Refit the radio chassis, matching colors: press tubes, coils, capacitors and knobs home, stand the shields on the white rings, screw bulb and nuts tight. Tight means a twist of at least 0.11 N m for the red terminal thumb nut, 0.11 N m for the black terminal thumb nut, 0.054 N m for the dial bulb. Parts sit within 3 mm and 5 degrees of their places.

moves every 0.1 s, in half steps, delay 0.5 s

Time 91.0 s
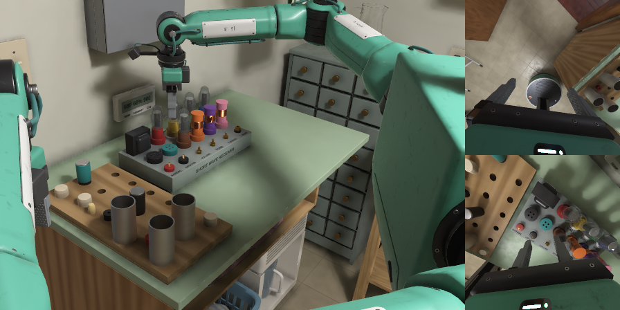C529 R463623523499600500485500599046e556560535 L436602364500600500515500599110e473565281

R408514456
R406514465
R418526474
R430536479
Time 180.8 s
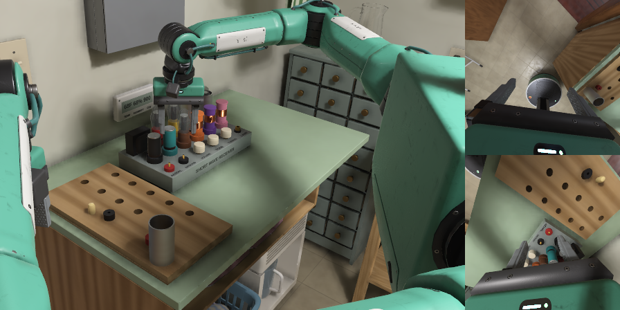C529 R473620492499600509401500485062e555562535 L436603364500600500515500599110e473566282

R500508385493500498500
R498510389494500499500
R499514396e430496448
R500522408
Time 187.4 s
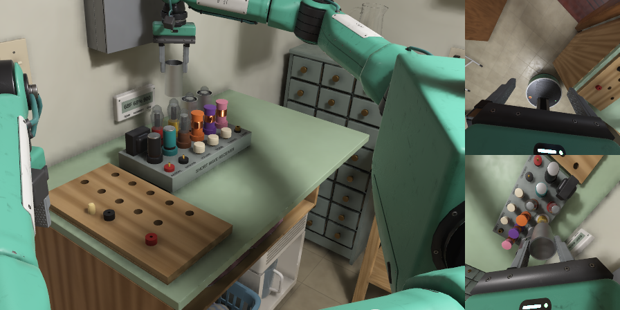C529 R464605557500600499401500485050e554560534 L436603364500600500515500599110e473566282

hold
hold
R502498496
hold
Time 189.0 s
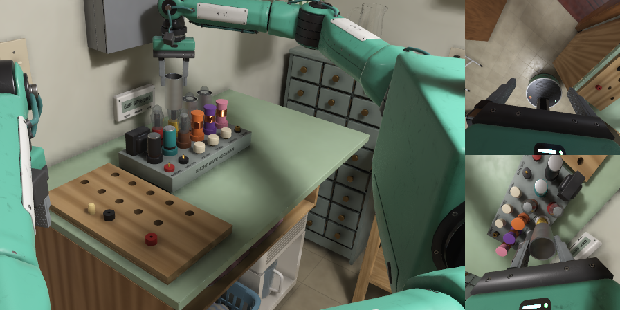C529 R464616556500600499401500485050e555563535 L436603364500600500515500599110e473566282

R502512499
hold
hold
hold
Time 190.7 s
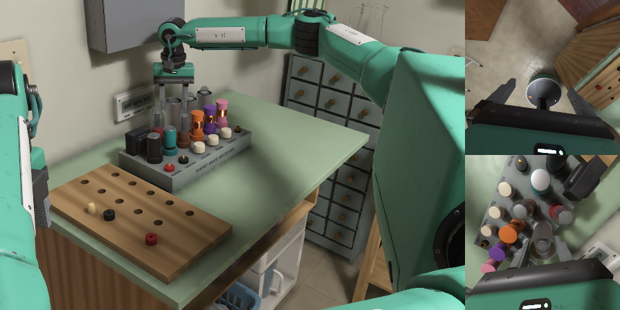C529 R464632556500600500401500485050e554568534 L436603364500600500515500599110e473566281

R502506499
R502508499
hold
hold
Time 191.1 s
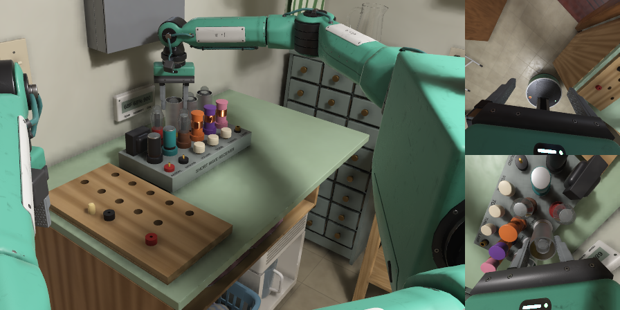C529 R464632557500600499401500485050e554568535 L436603364500600500515500599110e473566281

R502504499
R502500499
R500498497
hold
R500500497
R502502499
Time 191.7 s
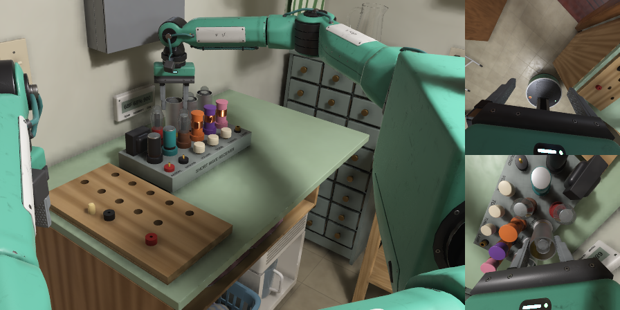C529 R464632557500600499401500485050e554568535 L436603364500600500515500599110e473566282

R502506499
R502508499
hold
hold
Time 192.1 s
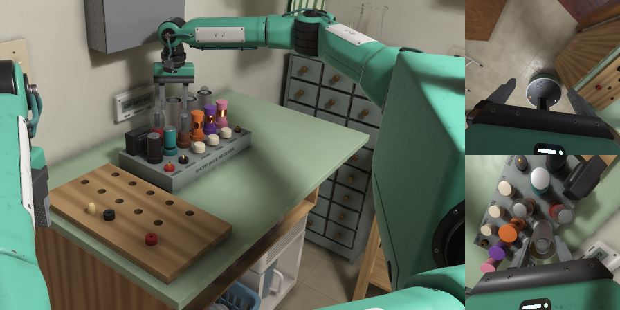C529 R464632556501600499401500485050e554568534 L436603364500600500515500599110e473566281

hold
R503506498
R503512498
R503516498
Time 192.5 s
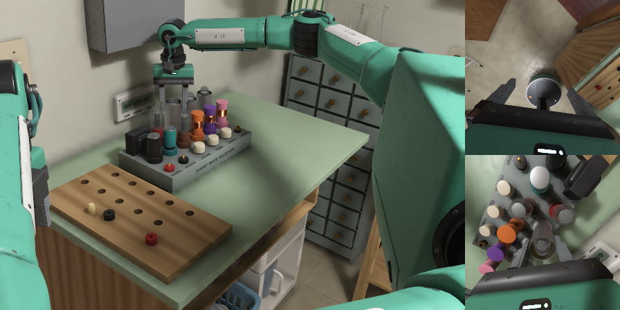C529 R464634556501600499401500485050e553568534 L436603364500600500515500599110e473566281

R502514499
hold
hold
hold
hold
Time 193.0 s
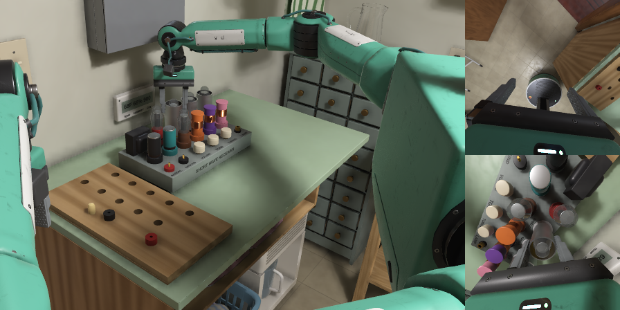C529 R464635556500600499401500485050e554569534 L436603364500600500515500599110e473566281

R502502499500500500510
R502502499500500500509
hold
hold
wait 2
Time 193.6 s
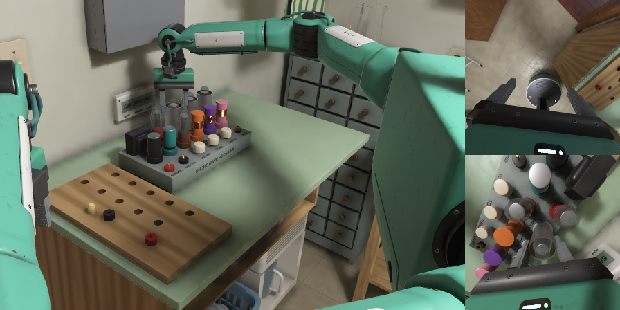C529 R464636556500600499401500485050e553569534 L436603364500600500515500599110e473566281

R502478499
R500454497
R501426494
R500416487
R486430460
R473456427500500500467e478478492
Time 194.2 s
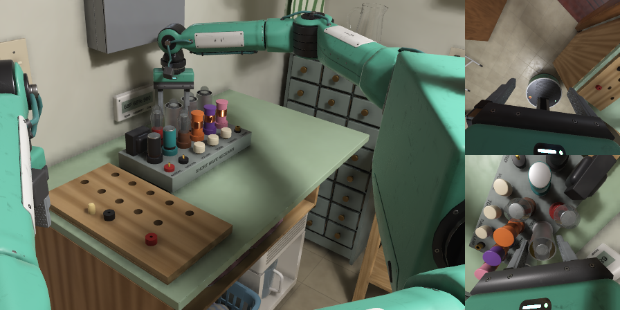C529 R464637556501600499401500485059e553569534 L436603364500600500515500599110e473566281

R465488408
R464510403
R464524403
R465528405
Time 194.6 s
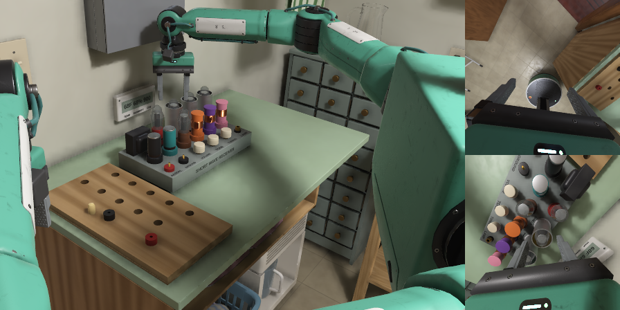C529 R463623555500600499401500485059e554565535 L436603364500600500515500599110e473566281

R464528403
R464528403
R464528403e449502474
R464530403e449500472
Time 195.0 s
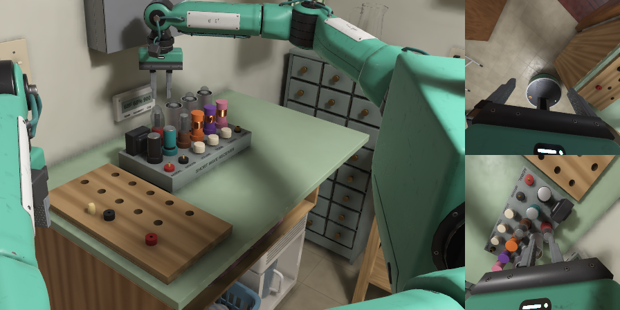C529 R456618538500600500401500485026e549563533 L436603364500600500515500599110e473566282

R464528403
R465528405
R465528405501500502500
R462528405
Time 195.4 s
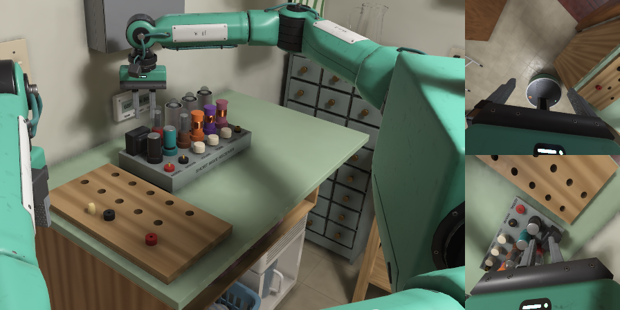C529 R448624517501600500401501485026e540565529 L436603364500600500515500599110e473566282

R464530406
R465534408
R469538417
R474540429e457514455
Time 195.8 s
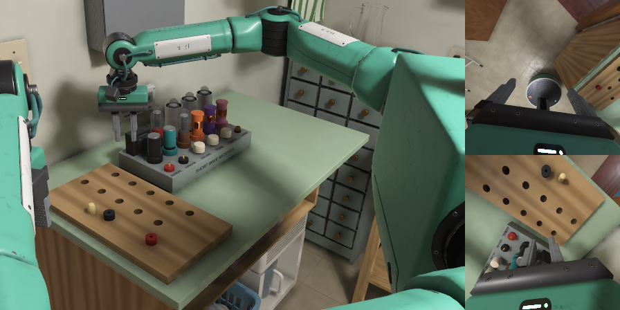C529 R440630496501600500401501485026e529566522 L436603364500600500515500599110e473566282

R483542453
R490542472
R497534487
R500522497
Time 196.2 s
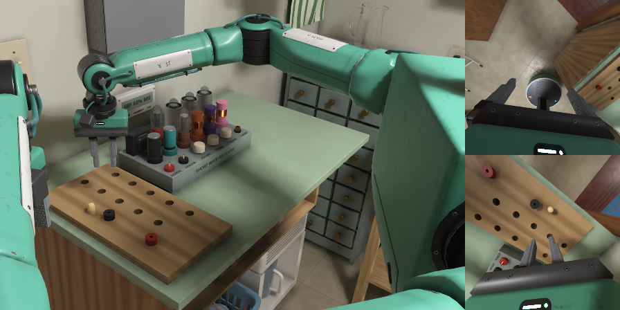C529 R432637476500600500401500485026e517569512 L436603364500600500515500599110e473566282

R503512498
hold
R502500499
hold
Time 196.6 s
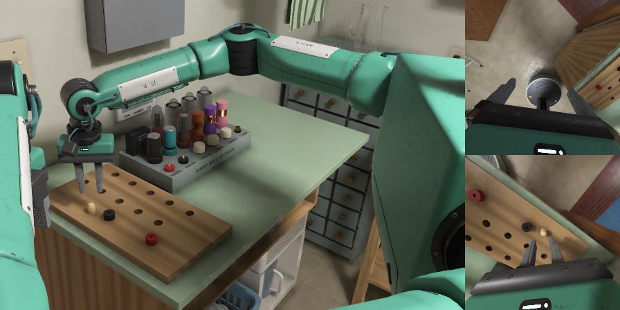C529 R427646464500600500401500485026e509573504 L436603364500600500515500599110e473566282

hold
hold
R503500500
hold
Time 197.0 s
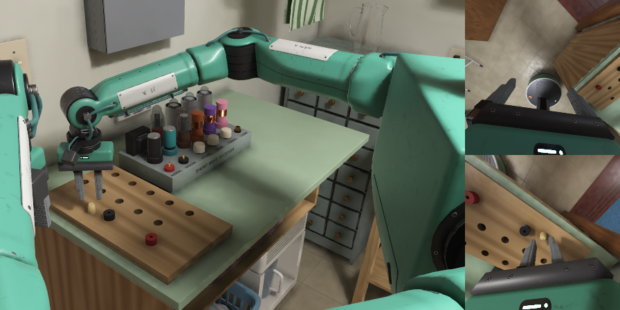C529 R427649464500600500401500485026e509574504 L436603364500600500515500599110e473566281

hold
R503502500
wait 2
R500514500
R500528500
R502536499
R502534499
R503526500
R503516500
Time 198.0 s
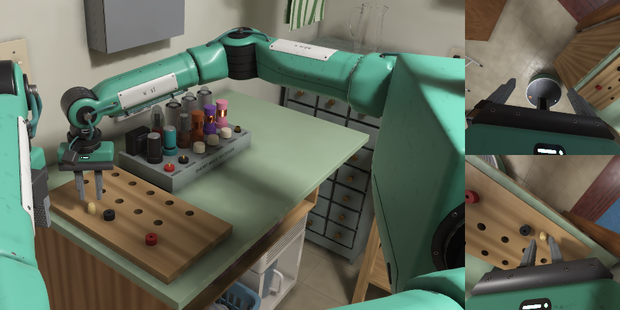C529 R427649464500600500401500485026e509574504 L436603364500600500515500599110e473566281

hold
hold
hold
R502500499500500500484
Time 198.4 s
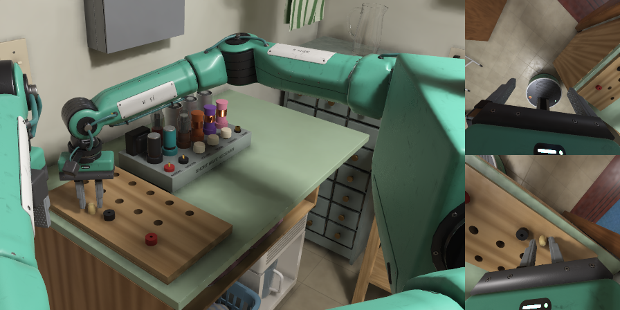C529 R427656464500600500401500485026e508578503 L436603364500600500515500599110e473566281

hold
hold
hold
hold
hold
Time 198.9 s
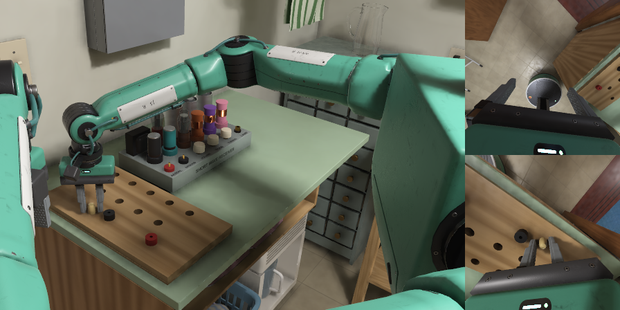C529 R427658464500600500401500485026e508579503 L436603364500600500515500599110e473566281

R503480500
R503454500
R505426503
R513414513
R532424536
R552442558
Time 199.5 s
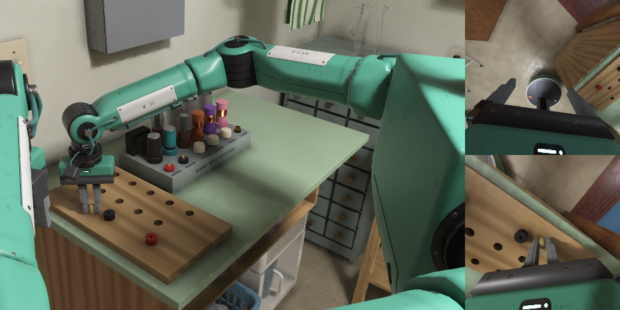C529 R427658464500600500401500485015e508579503 L436603364500600500515500599110e473566281

R563460573e566472560
R568476579
R569486580
R569490580
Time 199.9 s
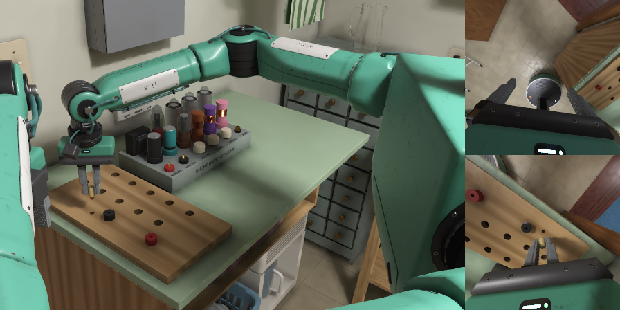C529 R428644465500600500401500485015e511572506 L436603364500600500515500599110e473566281

R571492579
R571492579
R571490582
R571490582e583496534
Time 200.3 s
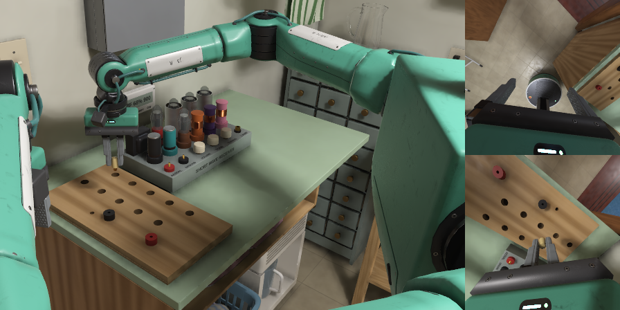C529 R440634480500600500401500485015e524566519 L436603364500600500515500599110e473566282

R569492580e578494527
R569492580
R571492579
R571492579
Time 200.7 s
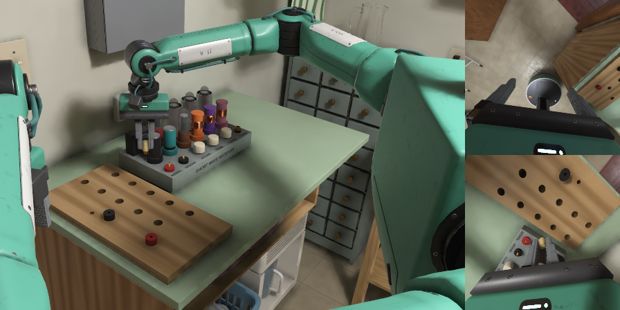C529 R455632498500600500401500485015e542566530 L436603364500600500515500599110e473566282

R569490580
R569490580
R569490580
R569492580499500498500
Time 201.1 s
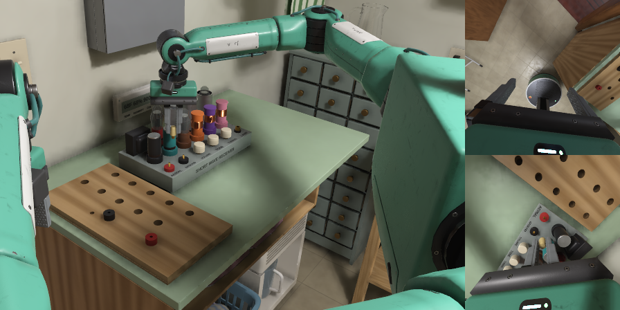C529 R470630516500600500401500485015e560566536 L436603364500600500515500599110e473566282

R569492580
R570494578
R571502579
R567512577
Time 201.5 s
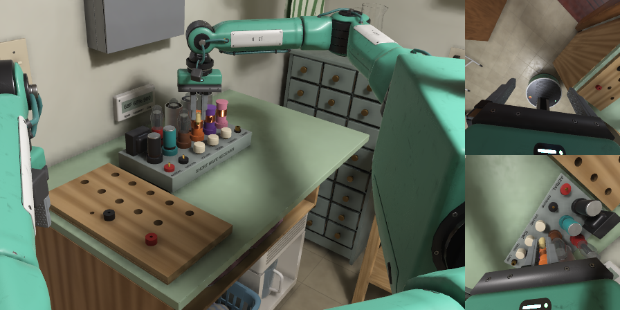C529 R485628534500600500401500485015e578568539 L436603364500600500515500599110e473566282

R554534562
R539552543
R522558521
R508554507
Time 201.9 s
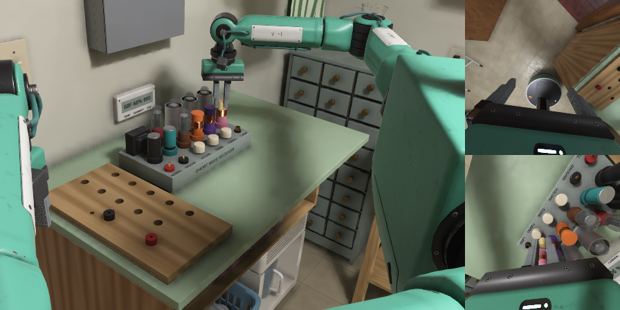C529 R499626552500600499401500485015e592569539 L436603364500600500515500599110e473566282

R502542499
R502526499
R503512498
hold
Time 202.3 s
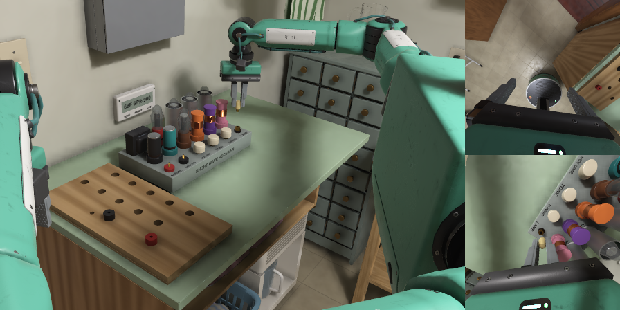C529 R511633566501600499401500485015e599570539 L436602364500600500515500599110e473566282

hold
hold
hold
R500500497
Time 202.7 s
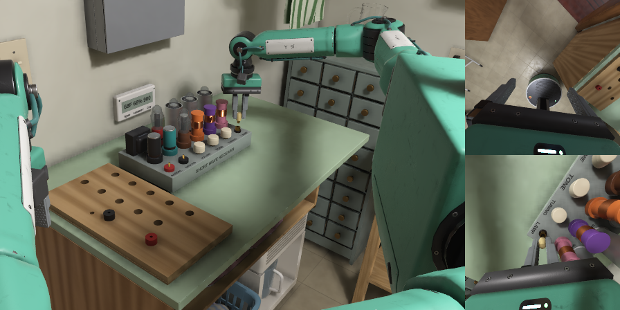C529 R512642567501600499401500485015e599571539 L436603364500600500515500599110e473566282

hold
R500500497
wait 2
R502504499
R503508498501500502500
R503508498
hold
R502502499
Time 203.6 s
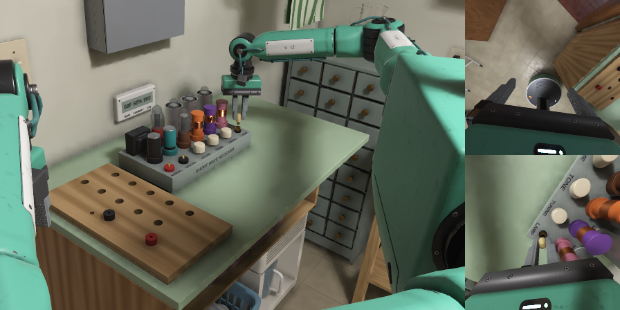C529 R512643567501600499401500485015e599571539 L436603364500600500515500599110e473566282

hold
hold
hold
R502502499
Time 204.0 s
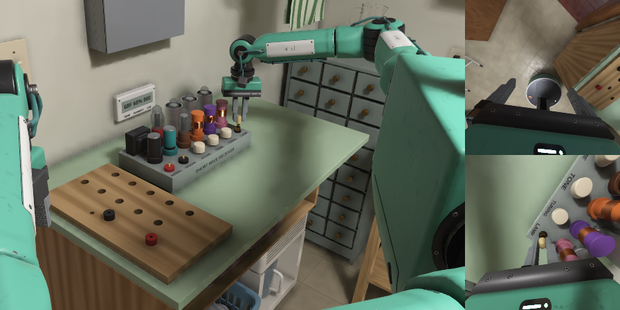C529 R512644567500600500401500485015e599571539 L436603364500600500515500599110e473566282

R500506497
R500510497
R502510499
hold
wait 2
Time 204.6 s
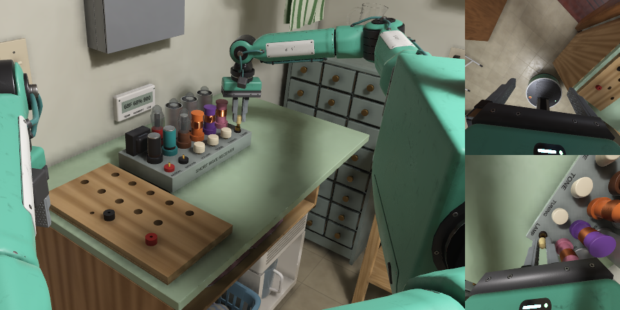C529 R512644567500600500401500485015e599571539 L436603364500600500515500599110e473566282

R502502499500544500500
R502502499500588500500
R502502499500604500500
R503502500500606500500
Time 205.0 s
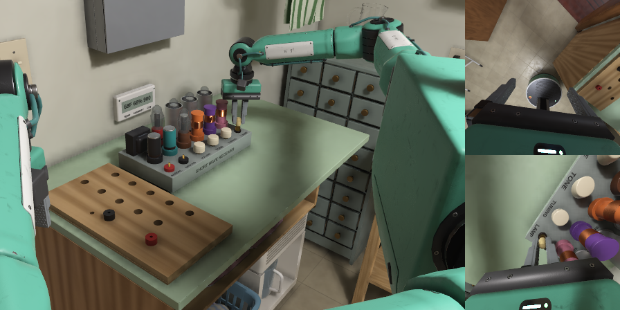C529 R511646567500600500401500485015e598571539 L436603364500600500515500599110e473566282

R503502500502606499500
R504502499502606499500
R504502499500606500500
R504502499500606500500
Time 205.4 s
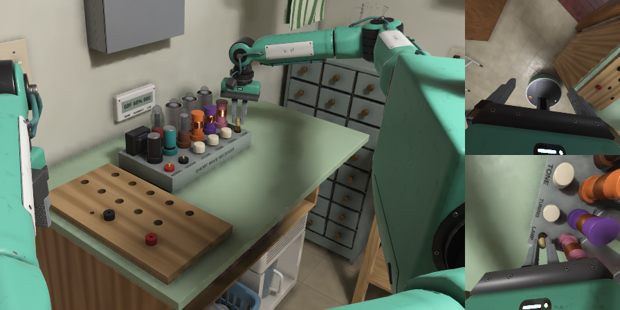C529 R511646567500600500404500527015e598571539 L436603364500600500515500599110e473566282

R504502499500606497500
R504502499500606497500
R503502498502606499500
R503502498502606499500
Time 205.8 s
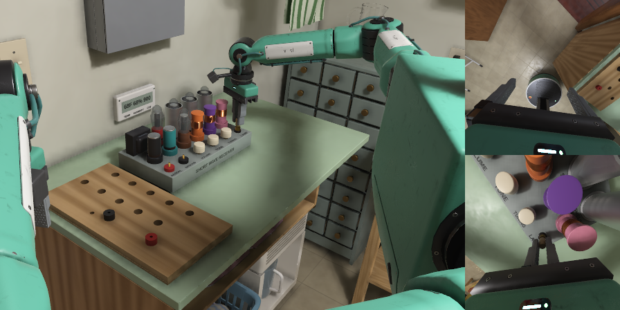C529 R511646567500600500452500588015e598571539 L436603364500600500515500599110e473566282

R503502498499606498500
R504502499499606498500
R503502498500606497500
R503502498500606497500
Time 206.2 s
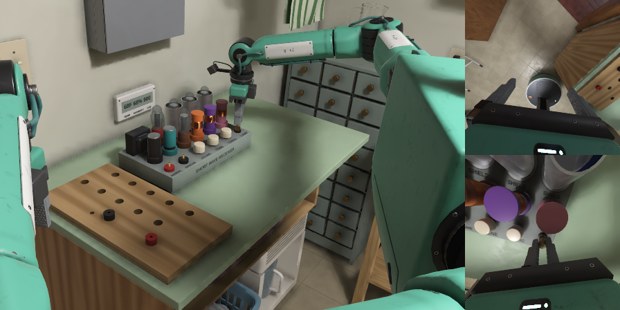C529 R511646567500600499528501596015e598571539 L436603364500600500515500599110e473566282

R503502498502606499500
R503502498502606499500
R503502498499606498500
R503502498499606498500
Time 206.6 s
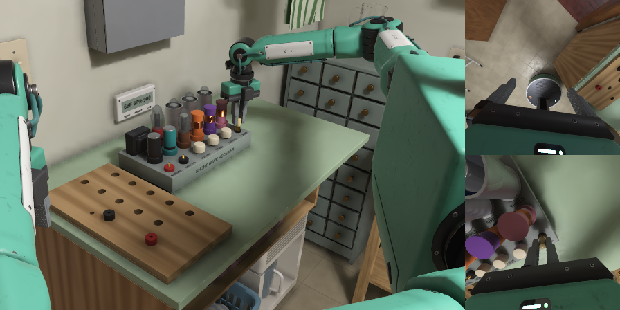C529 R511646567500600499589501546015e598570539 L436603364500600500515500599110e473566282

R503502498500606497500
R503502498502606499500
R503502498500606500500
R503502498499600498500
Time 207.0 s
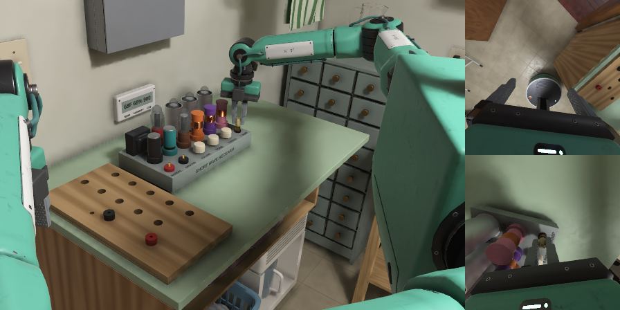C529 R511646567500600499595500470015e598570539 L436603364500600500515500599110e473566282

R502502499499562498500
R502502499500524500500
R502502499500504500500
hold
